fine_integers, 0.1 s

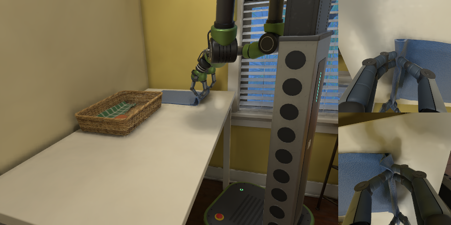R 463 -277 833, -2 -1 -100, -96 -28 2, 0, tips 0 -14 144, 12 2 146, -12 1 145. L 407 -89 833, -3 -1 -100, 96 28 -3, 1, tips 0 14 144, 12 -3 147, -12 -3 147. Base. Camera -321 984 1220, 63 -69 -35, -75 -65 -7
46345,-27726,83296,24997,-18717,-192,0,0,-1354,14395,1152,169,14578,-1151,141,14541,40746,-8904,83337,-18702,-25031,422,62,0,1443,14409,1152,-335,14656,-1152,-323,14665,0,0,0

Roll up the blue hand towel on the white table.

50587,-26680,84156,23021,-17394,-2669,18,0,1204,13012,1152,-1750,13455,-1152,-1762,13426,45044,-7755,84078,-17675,-23459,3639,0,0,-1232,12958,1151,1842,13401,-1151,1803,13441,2,-7,-1
